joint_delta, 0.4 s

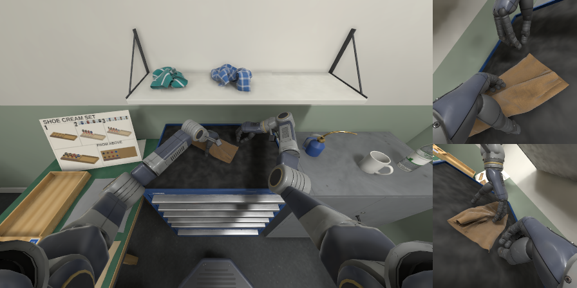R joints 4 62 22 29 38 -86 -87, 672 -129 1007, 10 33 -94, 32 88 34, 5, tips 15 37 124, 21 57 126, 4 57 125, -12 57 122, -28 59 109. L joints 14 56 -59 64 40 -61 7, 637 25 981, 3 2 -100, -86 52 -1, 90, tips 15 6 125, 21 -97 126, 4 -100 125, -13 -100 122, -28 -101 104. Torso joints 687. Base. Head 0 46. Camera 116 0 1549, 70 0 -72, 0 -100 0

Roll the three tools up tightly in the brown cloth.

R500500500500500500500501t500500500i500500500m500500501r500500500l500501500 L512492497520495493503469t500484500i500513500m500517500r500519500l500515505 B500500500
